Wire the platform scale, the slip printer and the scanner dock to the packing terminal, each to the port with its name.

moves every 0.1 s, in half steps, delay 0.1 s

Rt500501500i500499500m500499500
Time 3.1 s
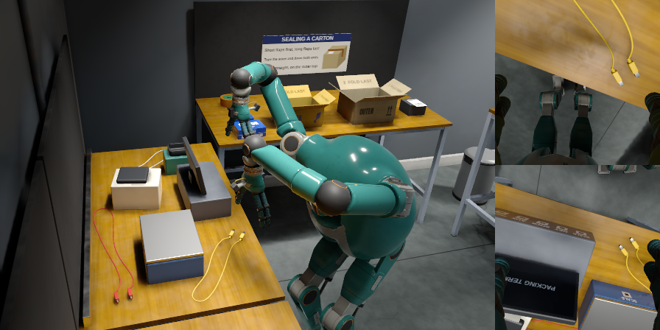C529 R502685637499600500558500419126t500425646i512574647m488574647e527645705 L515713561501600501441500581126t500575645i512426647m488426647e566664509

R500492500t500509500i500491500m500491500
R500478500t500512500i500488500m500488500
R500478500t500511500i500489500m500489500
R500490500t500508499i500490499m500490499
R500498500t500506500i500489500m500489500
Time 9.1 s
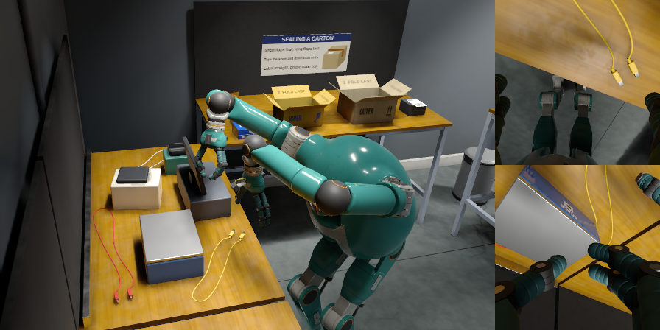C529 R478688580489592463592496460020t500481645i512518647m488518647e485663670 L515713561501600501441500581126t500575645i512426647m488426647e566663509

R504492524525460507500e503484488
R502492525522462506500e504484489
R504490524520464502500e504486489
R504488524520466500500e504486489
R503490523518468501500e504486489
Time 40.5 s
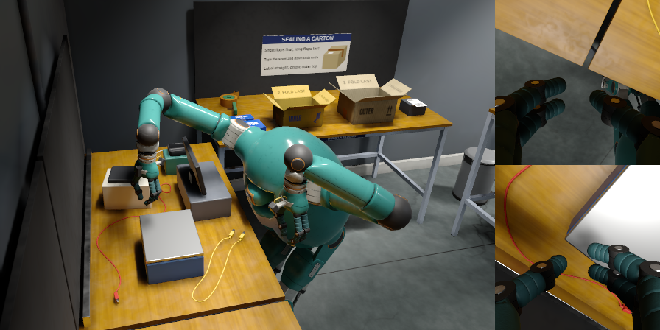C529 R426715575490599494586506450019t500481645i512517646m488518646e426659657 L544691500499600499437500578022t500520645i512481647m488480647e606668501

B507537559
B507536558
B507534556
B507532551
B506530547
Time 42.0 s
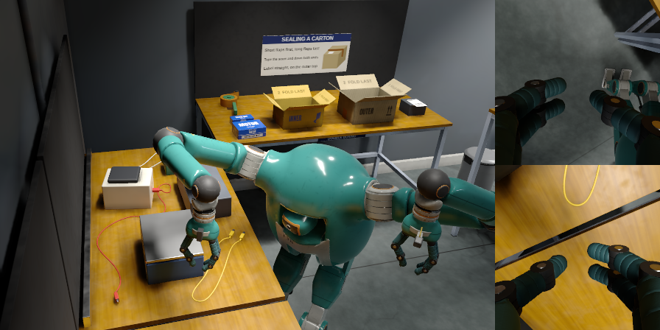C529 R478715500493599491599506488019t500481645i512517646m488518646e448659571 L616691478499600499412500547022t500520645i512481647m488480647e676668503

hold
R477508503502496499500
R452518505502490499500
R430526508504484498500
R413532509506480498500
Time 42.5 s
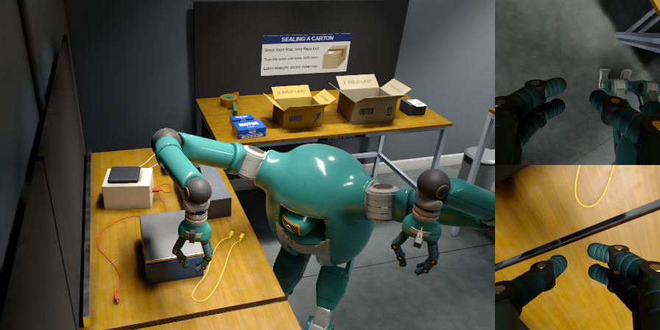C529 R471718501494599491600505493019t500481645i512517646m488518646e446660573 L616691477499600499412500547022t500520645i512481647m488480647e676668503

R401536512506478498500e477526532
R399538513506476498500e480522530
R396538512506476498500e483528520
R396538512506476498500e487526514
R398538511506476498500e491524504
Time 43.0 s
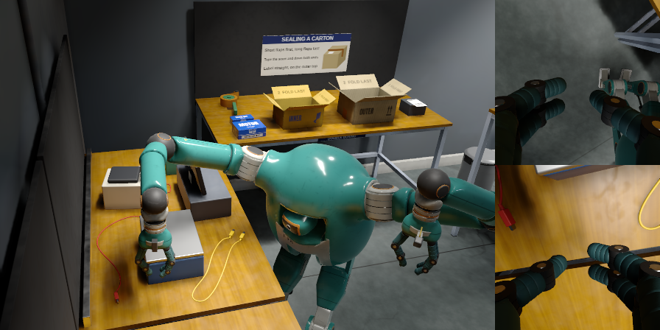C529 R443728504498600496599503515019t500481645i512517646m488518646e440668580 L616691477499600499412500547022t500520645i512481647m488480647e676668503

R400538510504478498500
R406540510504478498500
R419538509504480498500
R444536507503484501500
R469532504503490501500
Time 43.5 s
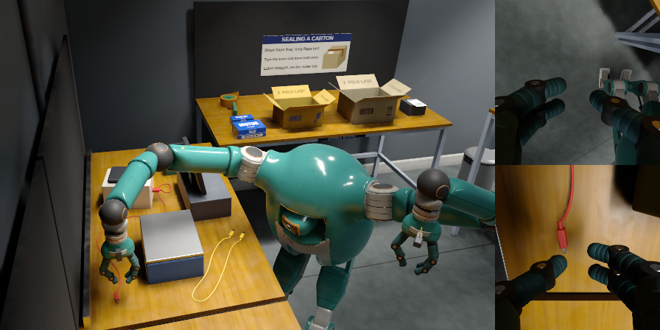C529 R418739507500600499594500534019t500481645i512517646m488518646e438676579 L616691477499600499412500547022t500520645i512481647m488480647e676668503

R487518501
R497504499500498500500
R500500500
hold
Rt500504500i500497500m500496500
R497508499499500494500t500502499i500499500m500499500
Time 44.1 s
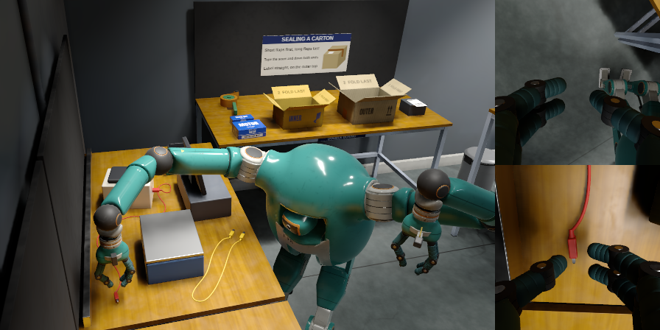C529 R415742507500600500593500538019t500481645i512517646m488518646e438679578 L616691477499600499412500547022t500520645i512481647m488480647e676668503

R492516497501500487500t500507498i500496499m500495499
R486524497502500480500t500501500i500500501m500499500
R485528496502498475500t500504499i500497499m500496499
R485530496502498475500t500499501i500499500m500500501
R488530497501500478500t500503499i500497499m500498499
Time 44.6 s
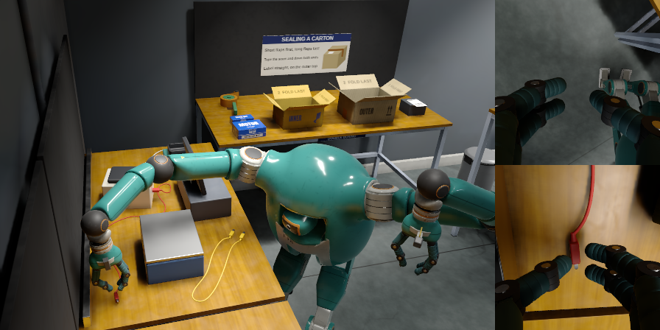C529 R413747507515599501591486538012t500486644i512515646m488514646e440685571 L616691477499600499412500547022t500520645i512481647m488480647e676668503

R492528497502500484500t500498501i500500501m500501501
R496524500501500493500
R497512499499500498500
R497502499500500500500
hold
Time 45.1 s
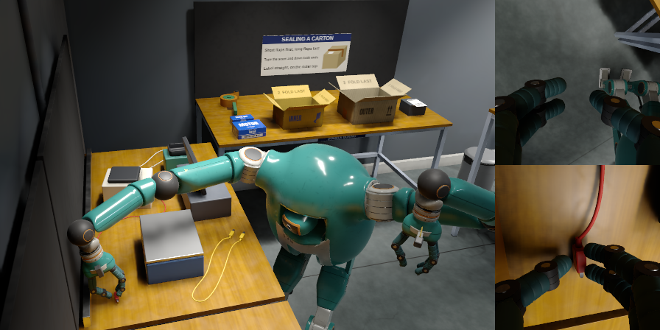C529 R412752506526597503589475538012t500485645i512514647m488514647e445692562 L616691477499600499412500547022t500520645i512481647m488480647e676668503

hold
hold
hold
R501492502499500509500t500496501i500504500m500504500
R504484500499500518500i500505500
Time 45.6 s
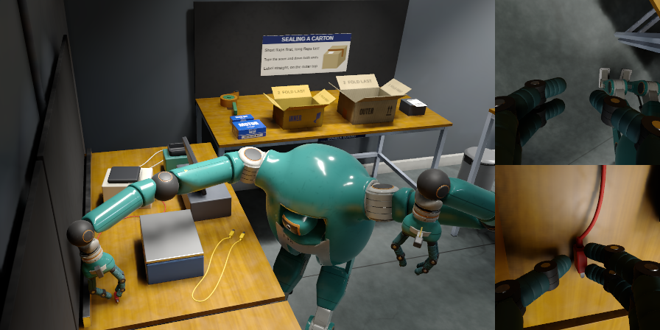C529 R412752506525597503589476538013t500485645i512514647m488515647e445692561 L616691477499600499412500547022t500520645i512481647m488480647e676668503

R509474501498498525500t500497500i500504500
R513468499497498529500i500501500
R513470499496498526500
R512478497496500517500t500499500
R506488498499500509500
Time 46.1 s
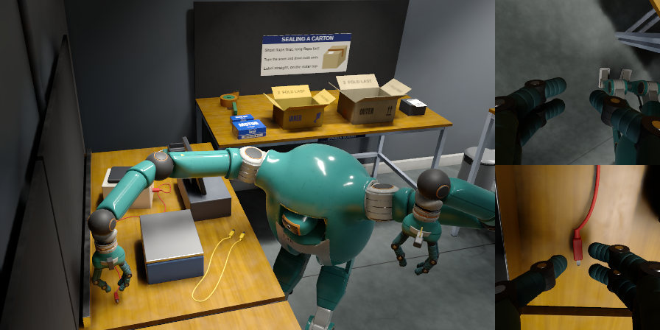C529 R414744506502600500592498540020t500481646i512518647m488518647e439682575 L616691477499600499412500547022t500520645i512481647m488480647e676668503

hold
hold
hold
hold
R504510505494500507500t500502499i500498499m500498499
R507522510488500514500t500506498i500495498m500495498
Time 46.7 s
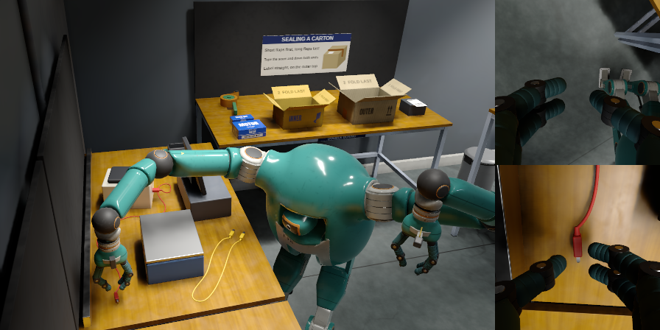C529 R414744506499600500592501540020t500481646i512518647m488518647e439680576 L616691477499600499412500547022t500520645i512481647m488480647e676668503

R509530516486498519500t500502499i500498499m500498499
R511532515485498520500t500505498i500496499m500496499
R511532510487500514500t500508497i500494498m500493498
R507530506491500508500t500510497i500492498m500492498e495500519
R503518503t500497503i500502502m500502502e499498507
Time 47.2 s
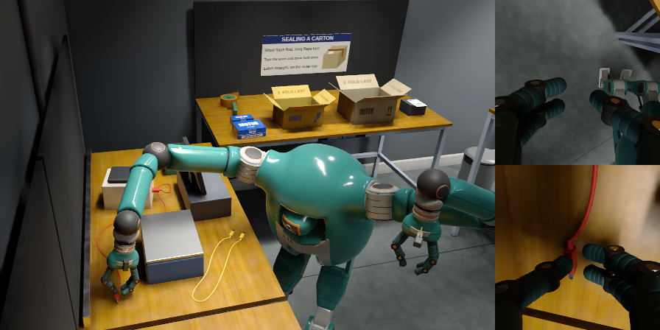C529 R416752509483598487590520539006t500489642i512512644m488511645e435680588 L616691477499600499412500547022t500520645i512481647m488480647e676668503

R501512502t500498502i500502501m500502501
R493514499503500497500t500493504i500505502m500505502
R484518494504500494500t500490504i500504501m500504501
R482520494503500497500t500488505i500504501m500504501
R488522497t500489503
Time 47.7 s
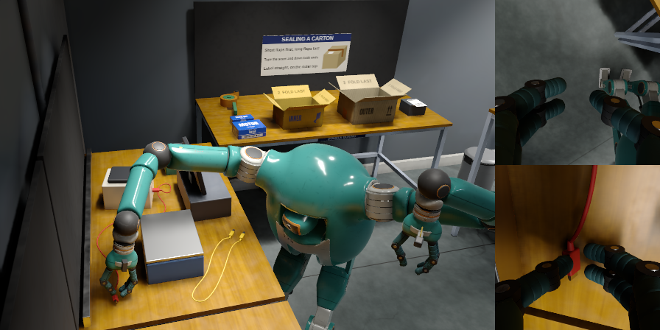C529 R414752508483598486590521538014t500484645i512515646m488515646e435680588 L616691478499600499412500547022t500520645i512481647m488480647e676668503

R493518499505500496500
R489508496505500491500t500502499i500500501m500499500
R487512495503498488500t500509497i500497499m500496499
R487514495503498488500t500514496i500494499m500493498
R489516496502500490500t500515494i500492497m500491496
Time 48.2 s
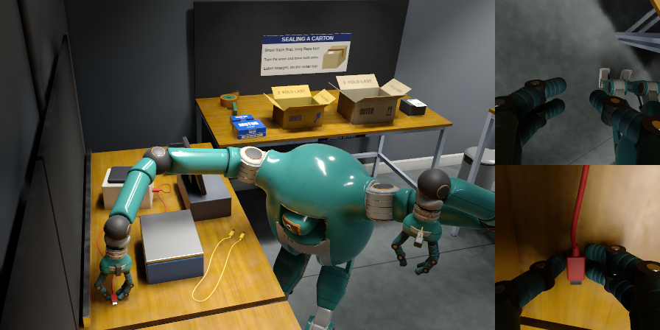C529 R412755507490599489591513540015t500482645i512514645m488514646e435682584 L616691478499600499412500547022t500520645i512481647m488480647e676668503

R492516497501500493500i500493498m500491497
Rt500511495
Rt500511496
hold
hold
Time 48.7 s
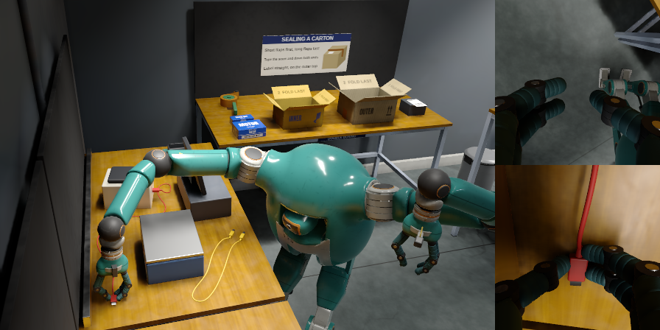C529 R412755507495599490591509540011t500485644i512512644m488514645e436684582 L616691478499600499412500547022t500520645i512481647m488480647e676668503

R496494500502502499500
R496468500502504499500
R498430496499508498500
R499404498499510498500e507460501
R500394500500510500500e510452498
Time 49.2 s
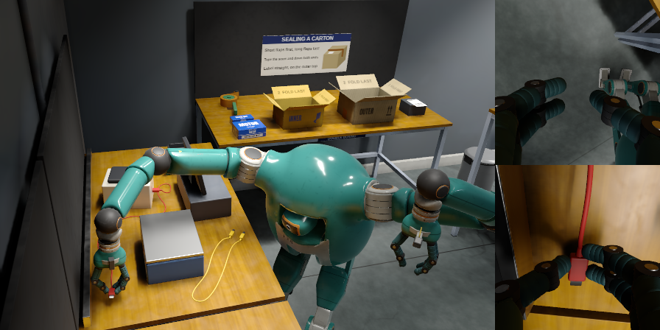C529 R411745506496599490593508536011t500486645i512512645m488515646e436681582 L616691477499600499412500547022t500520645i512481647m488480647e676668503

R497390499502512499500
R497390499501514497500
R499388498501514497500
R500394500502512499500
R501406497500510500500
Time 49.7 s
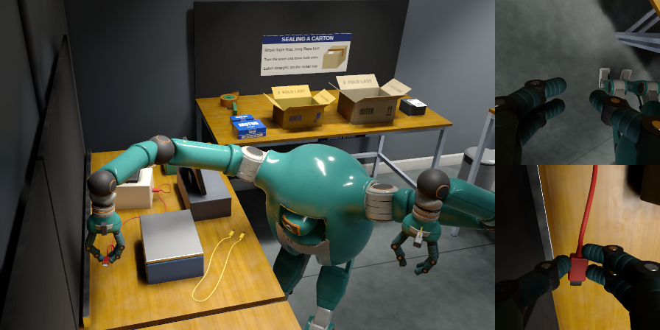C529 R411714507496600491597506524011t500486645i512512645m488515646e439670580 L616691477499600499412500547022t500520645i512481647m488480647e676668503

R499428498499508498500
R500448500501506497500e518474481
R500474500
R500492500501502502500
hold
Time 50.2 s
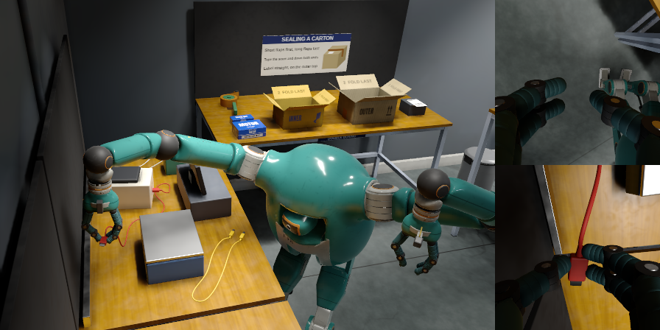C529 R411700507497600492598504519011t500486645i512512645m488515646e444663575 L616691477499600499412500547022t500520645i512481647m488480647e676668503

hold
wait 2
B500500498
B498501491
B496502481
B494502471
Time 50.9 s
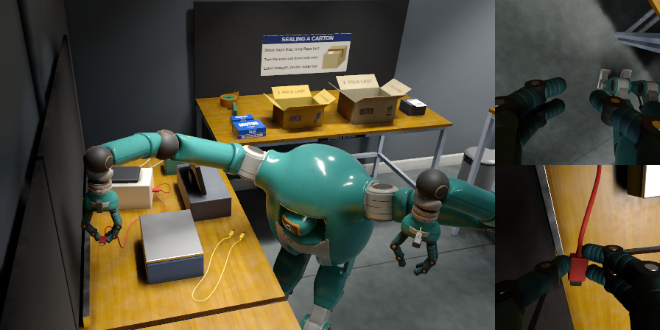C529 R410700508496600492598505518011t500486645i512512645m488515646e444663577 L615691477499600499412500548022t500520645i512481647m488480647e675668502

B492503462
B490504453
B488505445
B487506439
B486507434
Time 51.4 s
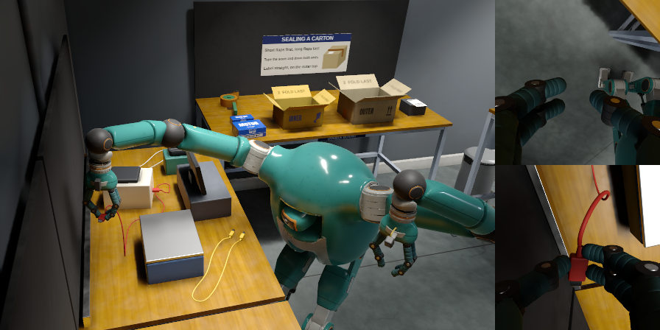C529 R402700539495600493600505502011t500486645i512512645m488515646e446663601 L599691475499600499421500561022t500520645i512481647m488480647e663668490

B485507429
B485507425
B484507422
B484507421
B484508422
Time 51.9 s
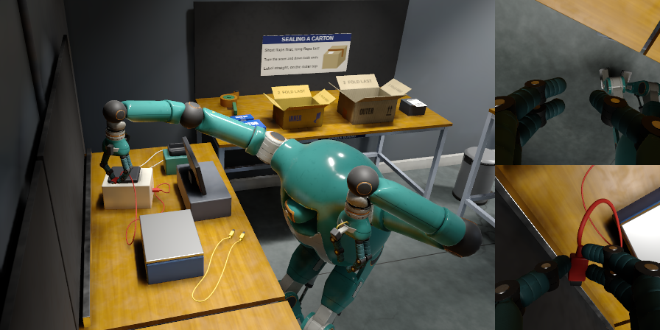C529 R400700594493600494596505474011t500486645i512512645m488515646e460663642 L572691478499600500441500581022t500520645i512481647m488480647e637668475

B484508423
B484507426
B485506430
B486506434
B488506441
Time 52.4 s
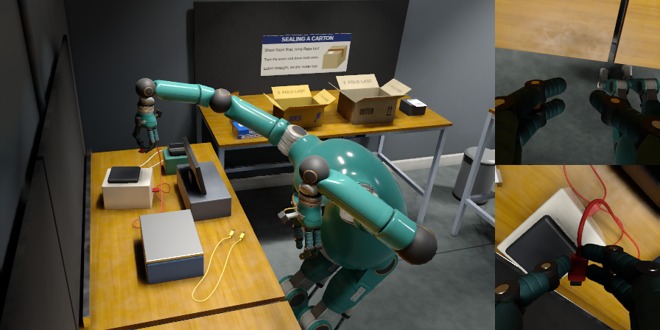C529 R415700650492600496585505447011t500486645i512512645m488515646e485663678 L546691490499600500467500594022t500520645i512481647m488480647e607668468

B489505448
B491504456
B493503465
B495502474
B496501483
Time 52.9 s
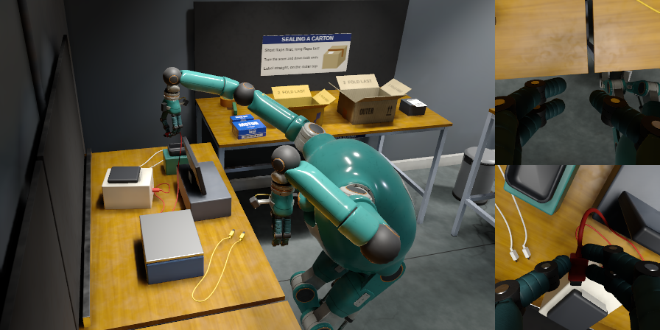C529 R432700683491600498573505432011t500486645i512512645m488515646e507663697 L531691501499600500485500599022t500520645i512481647m488480647e587668467

hold
hold
hold
hold
hold
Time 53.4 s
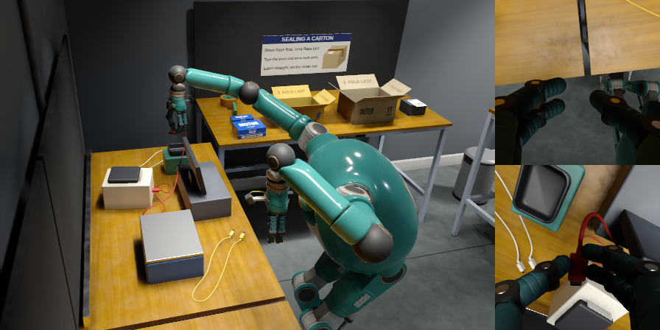C529 R435700687491600498571505430011t500486645i512512645m488515646e511663700 L529691503499600500488500599022t500520645i512481647m488480647e584668468

hold
hold
hold
hold
R518518512499504498500 L477506538500504500500
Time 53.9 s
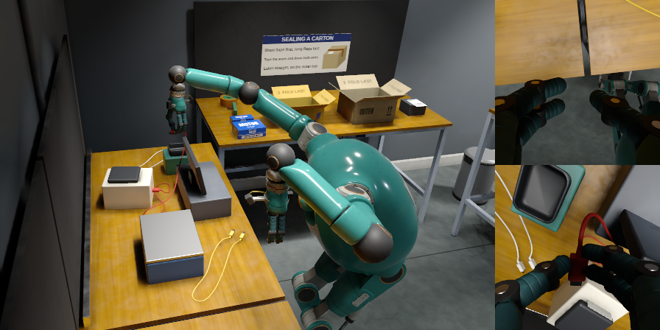C529 R435700687491600498571505430011t500486645i512512645m488515646e511663700 L529691503499600500488500599022t500520645i512481647m488480647e584668468

R539538525497508499500 L455514578501510502500
R556556539497510499500 L449520598502516504500
R570566546497512497500 L455524602502518504500
R580570549494516496500 L464526605502518504500e416488532
R581572548494516496500 L469524609502518504500e416486538
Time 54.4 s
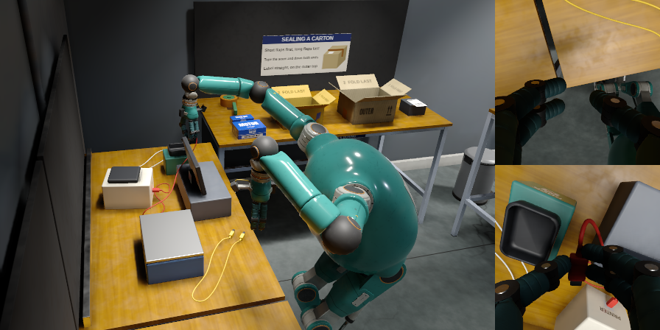C529 R449713696493600497565502424011t500486645i512512645m488515646e522668716 L518696525497600501500499600022t500520645i512481647m488480647e566666472

R580574549494514496500 L470524613503518503500
R580574549494514496500 L469526616503518503500
R582576550494516496500 L467526616502518506500
R581574546496516495500 L465524615502518506500e415492576
R582570530497514497500 L460526615503520503500
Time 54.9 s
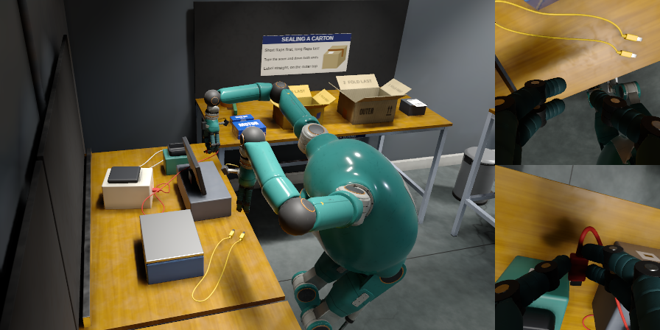C529 R472734710495600493552497415011t500486645i512512645m488515646e544673733 L508703556494600503518498598022t500520645i512481647m488480647e541664486

R581560502497512497500 L456526615503520503500
R569538453497508497500 L454528616502518504500
R549516411 L455526613502518506500
R526506399500500500500 L463526616504518505500e453504599
R507502410 L474526616502518506500
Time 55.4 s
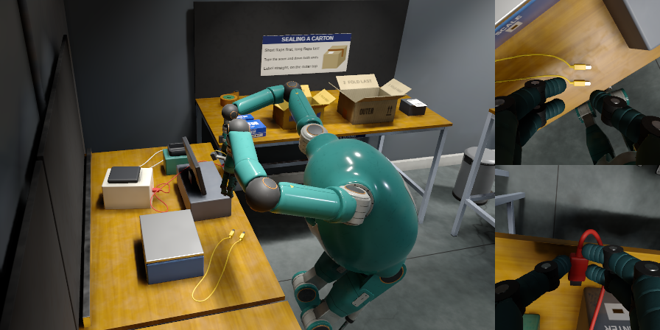C529 R489745699496600491546494411011t500486645i512512645m488514646e558673737 L496710589492600506535497594022t500520645i512481647m488480647e520665512

R494502431 L476524617502518506500
R488502451 L474524618502518504500
R491502473 L469524616502518504500
R496500491 L465526617502518506500
L463526616504520505500
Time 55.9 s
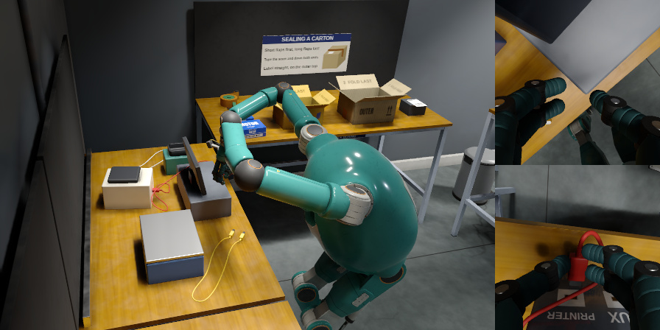C529 R488746685496600491546494411010t500486645i512512645m488514646e549674735 L488717622491599508551497586022t500520645i512481647m488480647e512668542

L463526612504518505500
L464528603502516506500
L470530587502516504500
L479528557502512504500
L488528529502506504500
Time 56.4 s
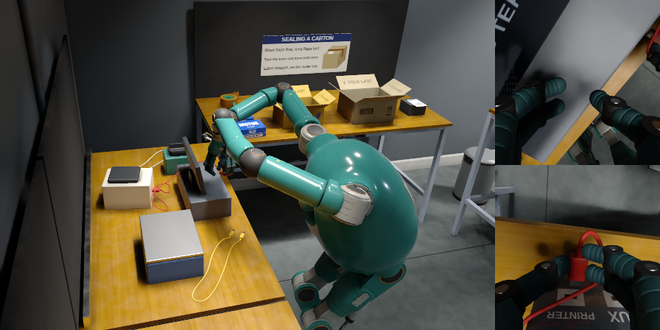C529 R488746685496600491546494411010t500486645i512512645m488514646e548674735 L479725649490599512564498577022t500520645i512481647m488480647e515675574

L495534509503504501500
L499542503
L503538501501502502500
L504528500
L507524501
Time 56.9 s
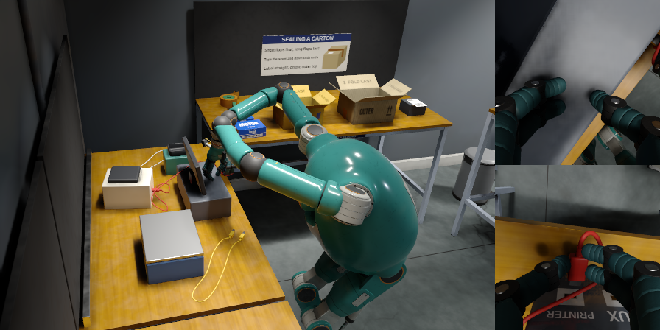C529 R488745685496600491546494411010t500486645i512512645m488514646e548674735 L478733651488598513567498575022t500520645i512481647m488481645e516680577

hold
hold
Lm500500503
R498500501
R491500499
R482498499503500501500 Lm500499504
